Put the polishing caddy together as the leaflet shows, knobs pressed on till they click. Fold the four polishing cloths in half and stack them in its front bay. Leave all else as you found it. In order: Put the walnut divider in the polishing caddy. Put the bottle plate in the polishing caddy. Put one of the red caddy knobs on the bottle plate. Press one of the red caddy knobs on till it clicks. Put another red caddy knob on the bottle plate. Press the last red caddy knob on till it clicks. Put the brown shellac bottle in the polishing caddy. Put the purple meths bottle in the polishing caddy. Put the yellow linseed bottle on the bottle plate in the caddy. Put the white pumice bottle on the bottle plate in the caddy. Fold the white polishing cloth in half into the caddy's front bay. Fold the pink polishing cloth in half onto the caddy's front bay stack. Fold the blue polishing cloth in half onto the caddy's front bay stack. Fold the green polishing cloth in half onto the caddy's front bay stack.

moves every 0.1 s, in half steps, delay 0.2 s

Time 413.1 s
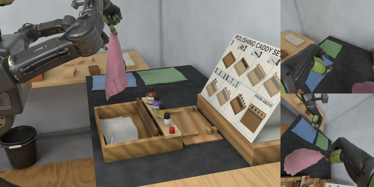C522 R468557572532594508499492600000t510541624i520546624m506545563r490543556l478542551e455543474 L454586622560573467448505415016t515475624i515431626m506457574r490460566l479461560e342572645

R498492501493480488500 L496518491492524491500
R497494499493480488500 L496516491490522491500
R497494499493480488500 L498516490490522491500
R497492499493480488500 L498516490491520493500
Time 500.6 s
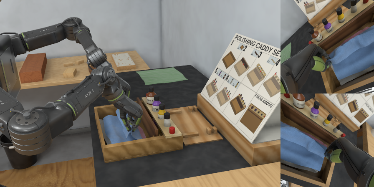C522 R482626479481598502596519521000t516551621i515565624m507545563r490543556l478542551e429584407 L471627530484598490404482479000t518460623i521446625m507455563r489457556l478458551e419556596

R484504498498500510500 L483506496498500510500
R487502499499500507500 L486504497498500510500
R488502498499498507500 L488504498499500507500
R488502498499498507500 L488504498499500507500i499516493
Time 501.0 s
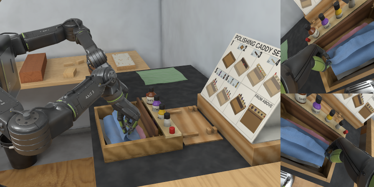C522 R479627478474597500595525520000t516551621i515565624m507545563r490543556l478542551e429584407 L468628529477597489406475479000t518459623i521446625m507455563r489457556l478458551e419557595

R490502498499500507500 L488504498499500507500
R491500499498500505500 L491502499498500505500
R492500501500500504500 L491500499
R494498502499500503500 L494498501499500503500
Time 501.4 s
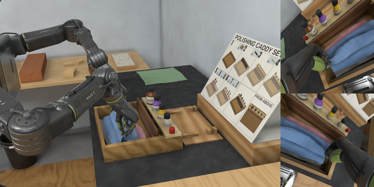C522 R477628478470595499593530521000t516551621i515565624m507545563r490543556l478542551e429584407 L466629528472595488407470480000t517460623i519446625m507455563r489457556l478458551e419558595

hold
hold
hold
hold
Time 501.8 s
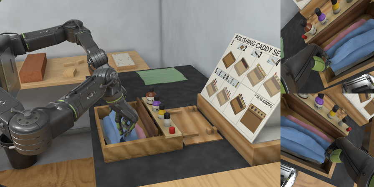C522 R476628478468595499593531520000t516551621i515565624m507545563r490543556l478542551e429584407 L465629528471595488407469480000t517460623i519446625m507455563r489457556l478458551e419558595

hold
Rt500503498i502489497m500500502r500499502l500499501 Lt500491497i500510496m500501502r500501502l500501501
R496498500t499487502i500498500m500499506r500496504l501497503 Lt499505500i498496499m500502507r500502506l501501504
Rt499475503i500505501m500497508r500498508l501498507 L496500502t499515502i497485501m500501507l501502507
Rt499474502i499507501m500499509r500499505l500499505 Lt499518502i497484501m500501508r500502507l500501504
Rr500500503l500500503 Lm500500506
Rt500493500r500500502l500500502 Lt500505500m500501503l500500502
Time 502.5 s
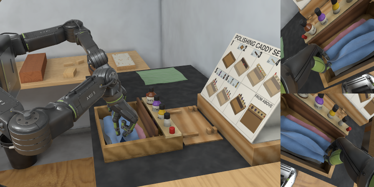C522 R476628477468595499593531520010t515530624i515568625m507542571r490540563l479539557e429584407 L465630528471595488407469480012t515472624i516434625m507456570r490459562l478460557e419558595

Rr500500502 Lt500501500m500500502r500500502
Rr500500502l501500502
Rr500500502 L498496501l501500501
hold
hold
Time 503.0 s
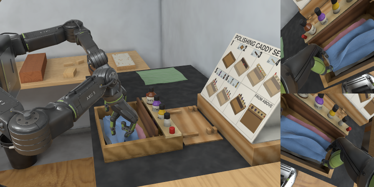C522 R476628477468595499593531520019t515523624i515571625m507543574r490540565l479539559e429584407 L465630528471595488407469480019t515477625i515429626m507457575r490460566l478461559e419558595

R496498502 L496498500
R494498501 L494500501
R494498501 L494500501
R493498499 L492500501
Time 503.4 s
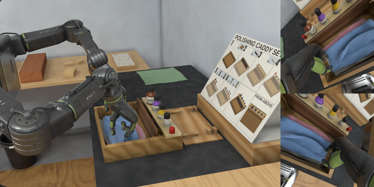C522 R476628477468595499593531520019t515523624i515571625m507543574r490540566l479539560e429584407 L465630528471595488407469480019t515477625i515429626m507457575r490460566l479461559e419558595

R491500499 L489500500
R488498498 L489498500
R488498498 L489496500500498500500
R490496498 L487494501
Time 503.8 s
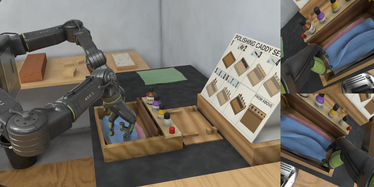C522 R474629477468595499593531520019t515523624i515571625m507543574r490540566l479539560e428584406 L463630527471595488407469480019t515477625i515429626m507457575r490460566l479461559e419558596

R493492499501498497500 L487492501
R496488500 L492486501501500497500
R496486500500498496500 L494482501500498496500
R496482502500498496500 L494480501499498494500
